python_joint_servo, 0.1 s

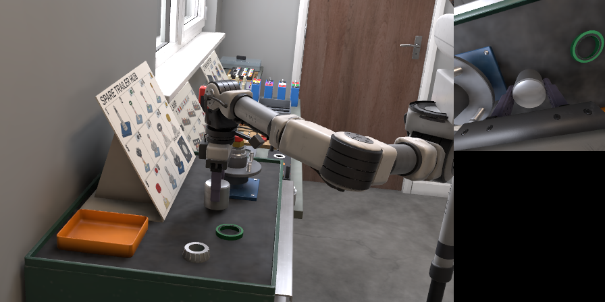R joints -59 99 82 109 78 94 129, 706 32 43, 0 0 -100, 0 100 0, 57. Torso joints 648. Base. Camera 582 1265 567, 8 -94 -33, -99 -11 7
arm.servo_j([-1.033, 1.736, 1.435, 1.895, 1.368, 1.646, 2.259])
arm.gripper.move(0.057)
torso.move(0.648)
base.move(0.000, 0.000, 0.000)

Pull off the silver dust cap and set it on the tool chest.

arm.servo_j([-1.035, 1.726, 1.449, 1.903, 1.385, 1.632, 2.256])
arm.gripper.move(0.072)
